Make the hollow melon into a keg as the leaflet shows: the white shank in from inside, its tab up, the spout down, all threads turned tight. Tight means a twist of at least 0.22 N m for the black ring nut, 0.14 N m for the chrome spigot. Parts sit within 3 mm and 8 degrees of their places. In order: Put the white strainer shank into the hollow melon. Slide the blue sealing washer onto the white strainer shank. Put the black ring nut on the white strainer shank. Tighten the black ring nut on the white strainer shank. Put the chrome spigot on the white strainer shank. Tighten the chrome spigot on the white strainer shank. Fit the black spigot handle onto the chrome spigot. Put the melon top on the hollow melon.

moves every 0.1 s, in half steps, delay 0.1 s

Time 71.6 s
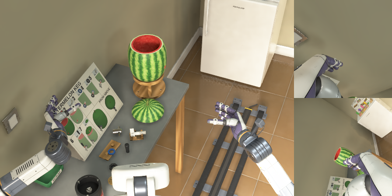C545 R552787507409492540538520590096t515488623i521606624m504606625r487607622l472604602e625841415 L410772511546491588588488453096t515512623i521394624m504394625r487393622l472396602e347806417

hold
Rm500498500
Ri498500500m500481499r500489501l500498501
Ri496500500m500456485r500458494l502476507
Ri495500500m502444462r502436467l506446496
Rm502458456r503448447l507438468
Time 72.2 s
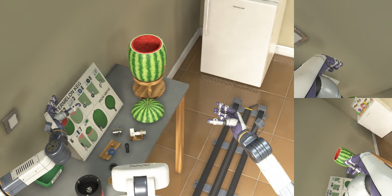C545 R552787507409492540538520590076t515488623i517605624m505553600r488551604l476564606e625841415 L410772511546491588588488453096t515512623i521394624m504394625r487393622l472396602e347806417

Ri498500500m502481468r502475456l504461454
Rl502488463
Rm500499494l500501483
Rm500500495r500501495l501501494
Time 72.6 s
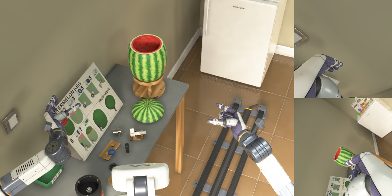C545 R552787507409492540538520590072t515488623i516605624m506543578r490539571l479539562e625841415 L410772511546491588588488453096t515512623i521394624m504394625r487393622l472396602e347806417

Rr501500498l500500498 Lm500502500
Rr500500498 Li498500500m500519499r500511501l500502501
Rr500500499 Li496500500m500544485r500542494l502524507
Rr500501498 Li495500500m502556462r502564467l506554496
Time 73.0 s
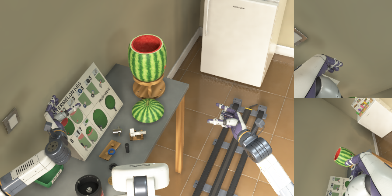C545 R552787507409492540538520590072t515488623i516605624m506543574r490539567l478539560e625841415 L410772511546491588588488453086t515512623i518395624m504427618r487421620l473410608e347806417

Lm502542456r503552448l507562468
Li498500500m502519468r502525456l504539454
Ll502512462
Lm500501494r500500495l500500484
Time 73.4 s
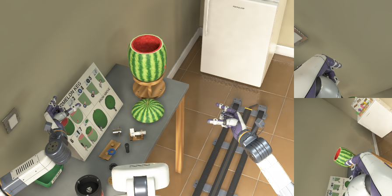C545 R552787507409492540538520590072t515488623i516605624m506543574r490540566l478539560e625841415 L410772511546491588588488453072t515512623i516395624m506457579r490461571l478461563e347806417

Lm500500495r500499495l501500495
R500498500 L500498500
R500492500e500492500 L500492500e500492500
R500482500e500482500 L500482500l500499499e500482500
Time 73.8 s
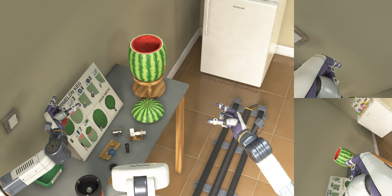C545 R552786507409492540538521590072t515488623i516605624m506543574r490540566l478539560e625840415 L410771511546491588588488453072t515512623i516395624m506457574r490460567l479462560e347805417

R500472500e500472500 L500472500e500472502
R500464500e500464500 L500464500e500464502
R500456500e500456500 L500458500e500456498
R500450500e502446498 L500450500e502450496
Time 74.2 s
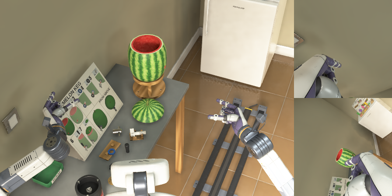C545 R552779507409492540538520590072t515488623i516605624m506543574r490540566l478539560e625832415 L410764511546491588588488453072t515512623i516395624m506457574r490460566l479461560e347797417

R500448500e502442496 L500448500e502448494
R500452500e502448496 L500452500e502452496
R500456500e500456498 L500456498e500458500
R500458500e500460500 L500458500e500458502
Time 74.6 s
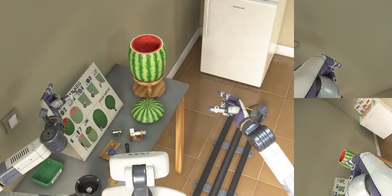C545 R552768506409492540538520590072t515488623i516605624m506543574r490540566l478539560e626821415 L410753511546491589588488454072t515512623i516395624m506457574r490460566l479461560e348787416

R500458500e500458502 L500458500e500458502
R500458500e500456500 L500458500e500458500
R500456500e500454500 L500454500e500456500
R500458500e500458502 L500458500e500458500
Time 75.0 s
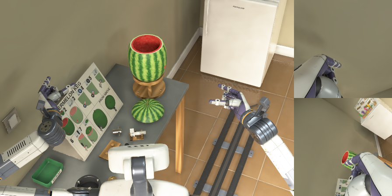C545 R552759506409492540538520590072t515488623i516605624m506543574r490540566l478539560e626812415 L410744511546491588588488453072t515512623i516395624m506457574r490460566l479461560e348778416

R500460500e500462502 L500460500e500460500
R500462502e500462500 L500462500e500462500
R500462502e500462500 L500462500e500462502
R500458500e500458500 L500458500e500458500
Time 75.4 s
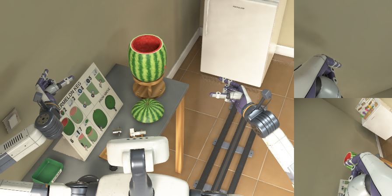C545 R552749507409492540538520590072t515488623i516605624m506543574r490540566l478539560e626803415 L410734511546491588588488454072t515512623i516395624m506457574r490460566l479461560e348769416

R500456500e500456498 L500456500e500456500
R500456500e500456500 L500456500e500456500
R500456500e500456500 L500456500e500458500
R500460500e500462500 L500460500e500460500
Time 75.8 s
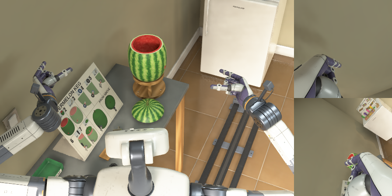C545 R552741507409492540538520590072t515488623i516605624m506543574r490540566l478539560e626794415 L410726511546491588588488453072t515512623i516395624m506457574r490460566l479461560e348760416

R500462500e500462500 L500462500e500460502
R500460500e500460500 L500458500e500458502
R500456500e500458500 L500458500e500458500
R500454500e500456500 L500456500e500456500
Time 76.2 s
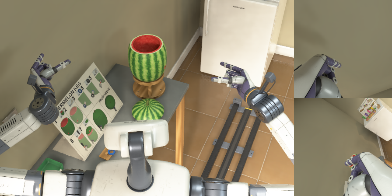C545 R552732507409492540538520590072t515488623i516605624m506543574r490540566l478539560e626785415 L410717511546491588588488454072t515512623i516395624m506457574r490460566l479461560e348751416

R500456500e500456500 L500456500e500456500
R500458500e500456500 L500456500e500456500
R500462500e500464502 L500460500e500460502
R500466500e498472504 L500466500e498468506
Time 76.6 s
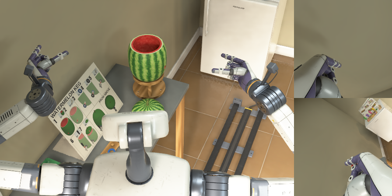C545 R552722506409492540538520590072t515488623i516605624m506543574r490540566l478539560e626776415 L410707511546491589588488454072t515512623i516395624m506457574r490460566l479461560e348741416

R500478500e498484504 L500478500e496478508
R500486500e498490502 L500488500e500486504
hold
hold
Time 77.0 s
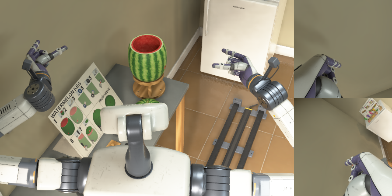C545 R552720507409492540538520590072t515488623i516605624m506543574r490540566l478539560e625774416 L410705511546491588588488453072t515512623i516395624m506457574r490460566l479461560e347739417

hold
L500498500
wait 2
R496502502498498502500
R492508501493494510500
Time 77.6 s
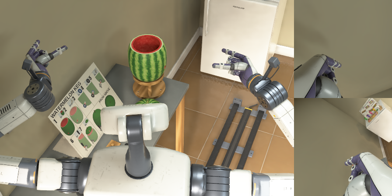C545 R552720506409492540538521590072t515488623i516605624m506543574r490540566l478539560e625773416 L410705511546491588588488453072t515512623i516395624m506457574r490460566l479461560e347738417

R486512501489490517500e500506500
R480518503482486525500e500500498
R476524502474484532500e500500498
R472530502467480542500e498508502
